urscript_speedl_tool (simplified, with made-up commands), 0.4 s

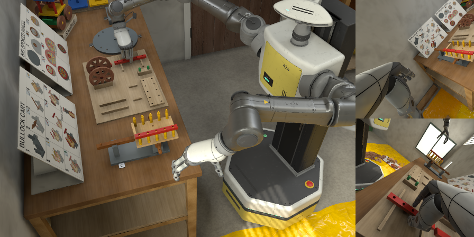R -274 1139 1434, 1 100 -4, 31 -4 -95, 14, tips 15 29 134, 17 72 136, 7 46 80, -11 44 71. L 32 880 592, 0 100 0, 100 0 -5, 104, tips 9 10 133, 25 -112 135, 7 -113 135, -11 -113 131. Base. Camera 1174, -3 74 67, 100 3 0

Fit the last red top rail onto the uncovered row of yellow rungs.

right: speedl(in_tool([-0.001, -0.001, 0.002, 0.00, 0.00, 0.00]), a=5)
right: rq_move(223)
right: set_thumb([0.000, 0.000, 0.000])
right: set_index([0.000, 0.000, 0.000])
right: set_middle([0.000, 0.000, 0.000])
right: set_ring([0.000, 0.000, 0.000])
left: speedl(in_tool([0.000, 0.000, 0.000, 0.00, 0.00, 0.00]), a=5)
left: rq_move(0)
left: set_thumb([0.000, 0.000, 0.000])
left: set_index([0.000, 0.000, 0.000])
left: set_middle([0.000, 0.000, 0.000])
left: set_ring([0.000, 0.000, 0.000])
set_base([0.000, 0.000, 0.000])
